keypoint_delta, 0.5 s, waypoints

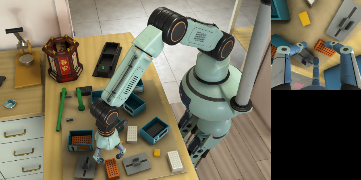R -98 977 633, -1 100 1, 27 1 -96, 57, tips 0 -37 146, 32 18 147, -31 18 146. Base. Camera 1046, 0 70 71, 100 -1 0

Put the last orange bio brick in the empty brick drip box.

R499533501502500504505500496t500500500i500500500m500500500 B500500500
